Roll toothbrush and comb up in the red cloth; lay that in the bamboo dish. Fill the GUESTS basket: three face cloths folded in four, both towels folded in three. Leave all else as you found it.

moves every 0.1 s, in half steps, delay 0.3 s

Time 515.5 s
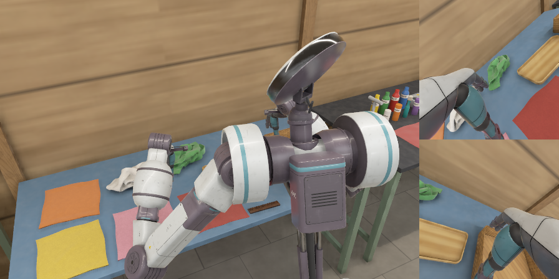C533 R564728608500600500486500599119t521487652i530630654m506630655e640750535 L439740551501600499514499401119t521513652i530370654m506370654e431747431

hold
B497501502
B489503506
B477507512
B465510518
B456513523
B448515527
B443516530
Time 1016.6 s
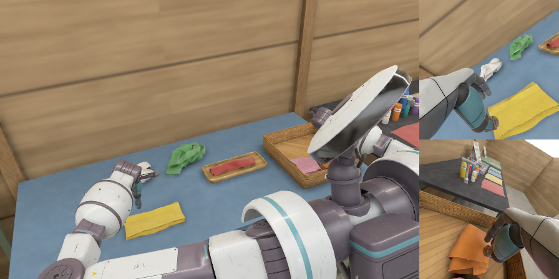C533 R639752602494599512598503521009t522543653i530572655m506573654e687704500 L410736501500600500539500408060t521482653i530402655m506402655e407678361

R460446485493470494500t500488500i500511500m500511500 L470500487
R453466482494466496500t500488500i500511500m500511500e506480504 L471500489
R446478476495464498500t500488500i500511500m500511500 L473500488
R440484472497464497500t500489500i500511500m500511500 L474498490
R431490467497464499500t500489500i500511500m500511500 L475500489
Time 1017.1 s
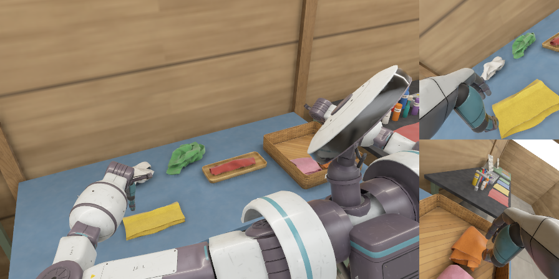C533 R632737599498600506591499541032t521532653i530584655m506584654e688698502 L404736498500600500539500408060t521482653i530402655m506402655e407676358

R425488468497464499500t500491500i500508500m500509500 L475500489
R421490465497464499500e491498508 L476500491
R418492462497464499500e487498510 L479500492
R415494461496464502500e482504510 L479500492
R412494460496464502500e478508510 L479500492
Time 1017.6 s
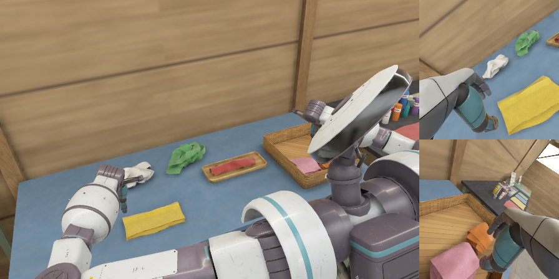C533 R615732591500600503572498570065t521515653i530601655m506601654e688697503 L397736495500600500539500408060t521482653i530402655m506402655e408674355

R414496459498464501500e475508513 L478502490
R412496460500464500500e473508514 L478500490
R412498460498464501500e469510514 L481500491
R413496462498466501500e467508514 L479498492
R416500463498464501500e467508514 L479500492
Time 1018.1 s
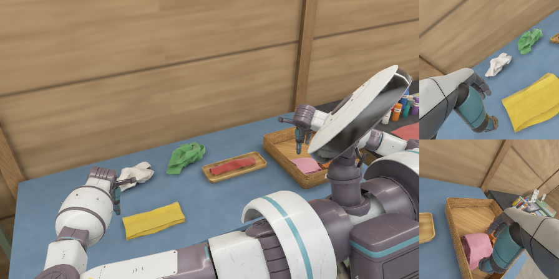C533 R591730580500600501544499590070t521513653i530603655m506603654e682698506 L391736493500600500539500408060t521482653i530402655m506402655e408673353

R417502465498464501500e468508512 L478502490
R417500466499464503500e468508512 L478500490
R419500466499464503500e468508512 L476500491
R421504465498464501500e466510513 L476502491
R420502467501464502500e464508512 L476498491
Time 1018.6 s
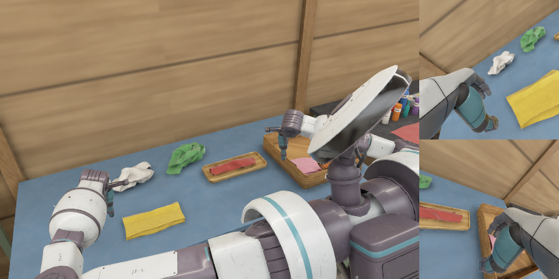C533 R568730569501600500511500599070t521513653i530603655m506603654e673700510 L385736490500600500539500408060t521482653i530402655m506402655e408672351

R419504466501464502500e462508512 L477500488
R419504466499464503500e459508511 L475500489
R419504466499464503500e457508510 L475500489
R419504466498464501500e455506511 L477498488
R419506466498464501500e453508512 L477500488
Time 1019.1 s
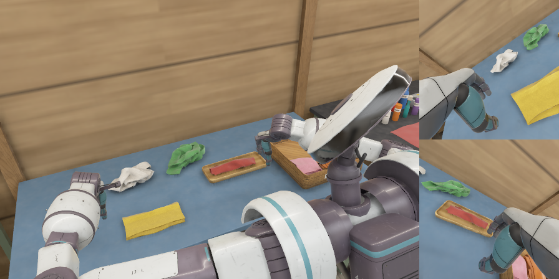C533 R545730560501600501476499597070t521513653i530603655m506603654e663702514 L378736487500600500539500408060t521482653i530402655m506402655e408671350

R417506466499464503500e452506510 L478500490
R417508466499464503500 L478500490
R419506466499464503500 L476498491
R419508466501466502500 L478502490
R419506466501464502500 L479500492
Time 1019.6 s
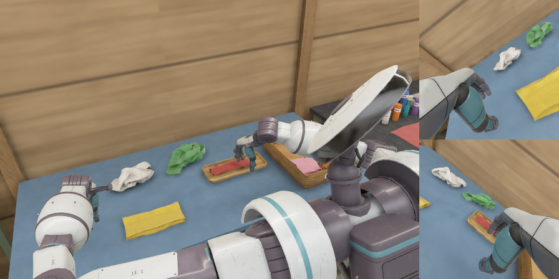C533 R523732550501600500445500583070t521513653i530603655m506603654e649704517 L372736484500600500539500408060t521482653i530402655m506402655e408670349

R420506467498464501500e443496510 L478500490
R420508467498464501500e440494509 L478500490
R419508466499464503500e439498505 L479500492
R419508466499464503500 L479498492
R418508468498466501500 L481498491
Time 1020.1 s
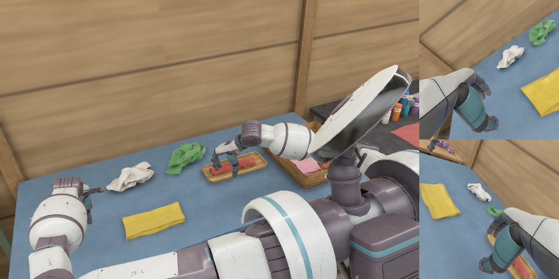C533 R500733541501600501420501560070t521513653i530603655m506603654e633705520 L366736481500600500539500408060t521482653i530402655m506402655e408669348

R419512470498466501500 L481500491
R419512470501464502500 L481502491
R421512469501464502500 L482502493
R420514467499464503500e424492492 L482500493
R418518468499464503500 L482500493
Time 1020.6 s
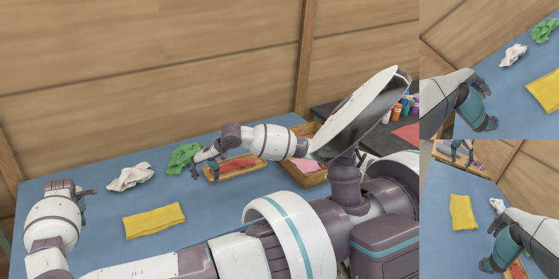C533 R478736531501600500404501529070t521513653i530603655m506603654e614704520 L360736479500600500539500408060t521482653i530402655m506402655e408669347

R419520470501464502500 L482500493
R419522470500466500500 L483500492
R416524469500466500500 L481500491
R416528467501464502500 L481500491
R418538468501466502500e403490459 L482500493
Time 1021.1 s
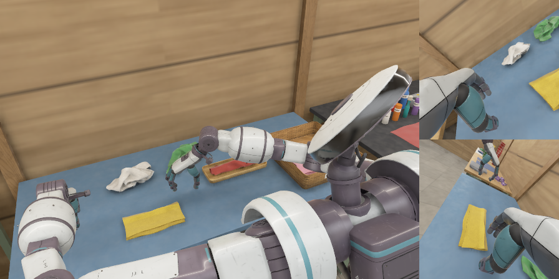C533 R455740523501600500400501494070t521513653i530603655m506603654e592702517 L355736477500600500539500408060t521482653i530402655m506402655e408669348

R423546468500468500500e407472462 L482500493
R437556475500474500500e420466467 L484498494
R452560484501480502500e436474469 L489500496
R467552490501488502500e454482474 L495498498
R480536494501492502500e468486481 L497498499
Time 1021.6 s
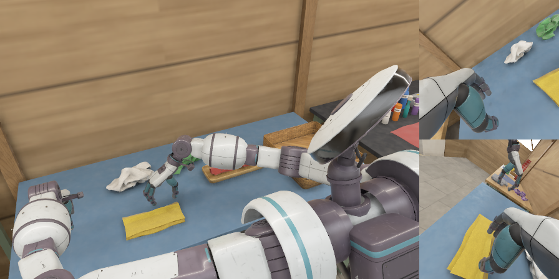C533 R433750514501600500407501462070t521513653i530603655m506603654e565699507 L350736475500600500539500408060t521482653i530402655m506402655e408670348

R490518498e485492491
R497506499 L499500498
hold
L500500500
hold
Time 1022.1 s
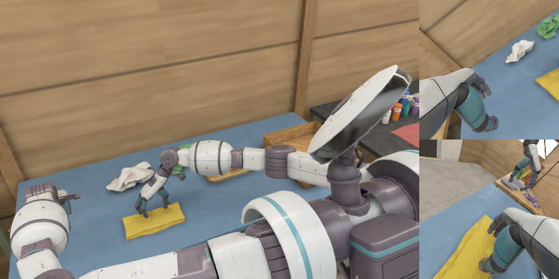C533 R424761511501600500413501451070t521513653i530603655m506603654e553694500 L348736474500600500539500408060t521482653i530402655m506402655e408670348

R500506500
R500512500e500496500
R502518499498500501500e501494502
R503520501499500503500e505502502
R504526500e506512499
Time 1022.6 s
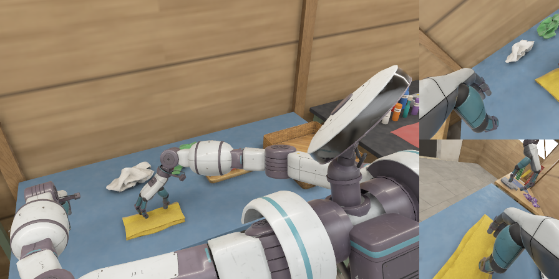C533 R424762511500600500413501452070t521513653i530603655m506603654e553694501 L348736474500600500539500408060t521482653i530402655m506402655e408670348

R504526500e503514497
R503518501498500501500e503510497
R502512499e501506497
hold
hold
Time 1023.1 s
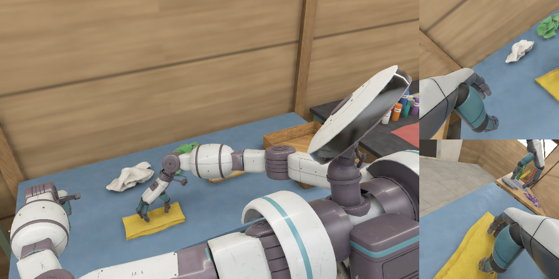C533 R425768511499600500413499451070t521513653i530603655m506603654e553695500 L348736474500600500539500408060t521482653i530402655m506402655e408670348

hold
R500502500
R500506500
R500510500
R500510500
R500510500
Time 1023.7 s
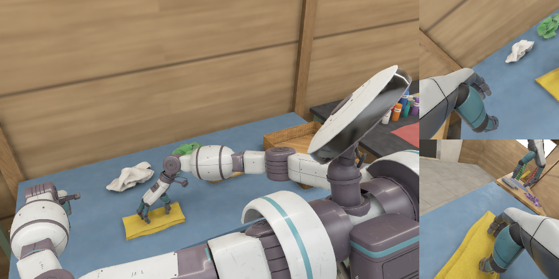C533 R425770511499600499413499451070t521513653i530603655m506603654e554696500 L348736474500600500539500408060t521482653i530402655m506402655e408670348

R500510500
R500510500i500501500
hold
hold
Rt501501500
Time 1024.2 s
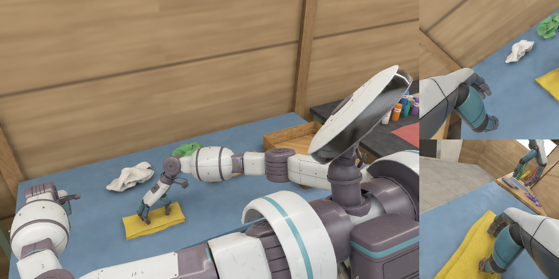C533 R425771511499600499413499451070t521512653i530603655m506603654e553697499 L349736474500600500539500408060t521482653i530402655m506402655e408670348

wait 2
Rt501504500i500497500m500497500
Rt501505500i500495500m500495500
hold
Rt500505500i500495500m500495500
R501510502t500505500i500495500m500495500
Ri500495500
Rt500505500i500495500m500496500
Ri500495500m500496500
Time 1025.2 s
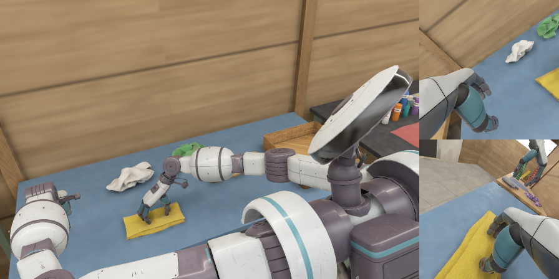C533 R425771511499600499413499451063t521514653i530598655m506598654e553697499 L349736474500600500539500408060t521482653i530402655m506402655e408670348

Rt501505500i500495500m500496500
Rt501505500i500495500m500496500
Rt501505500i500495500m500496500
Rt500505500i500495500m500496501
Rt500505500i500495500m500496501
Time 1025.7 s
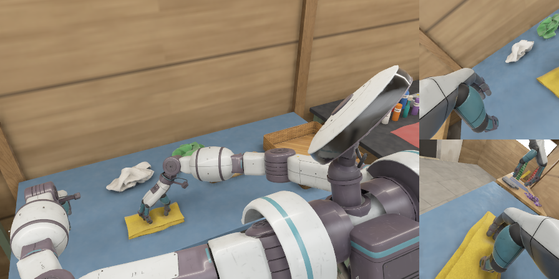C533 R425771511499600499413499451055t521517653i530592655m506593654e553697499 L349736474500600500539500408060t521482653i530402655m506402655e408670348

Rt500506500i500495500m500496500
Ri500494500m500495500
Rt500506500i500494500m500495500
Rt500506500i500494500m500495500
Ri500494500m500495500
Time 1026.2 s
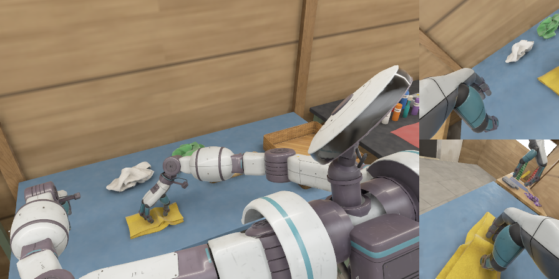C533 R425771511499600499413499451045t521521653i530586655m506587654e553697499 L349736474500600500539500408060t521482653i530402655m506402655e408670348

Rt501506500i500494500m500495500
Rt501506500i500494500m500495500
Rt501507500i500493500m500495500
Rt500507499i500493499m500495500
Rt500507499i500493499m500495500
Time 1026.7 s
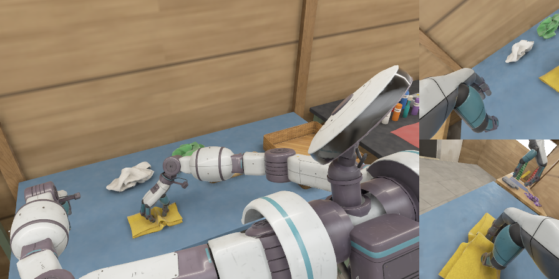C533 R425771511499600499413499451032t521526654i530578655m506580654e553697499 L349736474500600500539500408060t521482653i530402655m506402655e408670348

Rt500507499i500493499m500495500
Rt500506500i500495500m500496500
Ri500495500m500496500
Rt500506500i500494500m500496500
Rt500501500i500493500m500496501
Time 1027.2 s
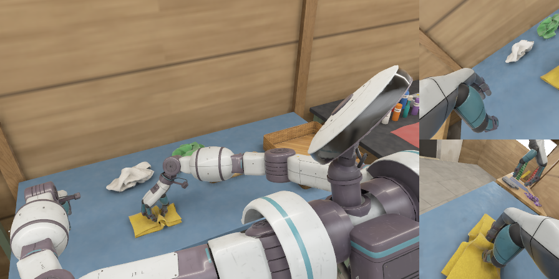C533 R425771511499600499413499451017t521533653i530569655m506572654e553697499 L349736474500600500539500408060t521482653i530402655m506402655e408670348

Ri500498499m500495500
Ri500499499m500495500
Ri500501499m500494499
Rt501505500i500501500m500497500
Rt502518496i500489496m500496498
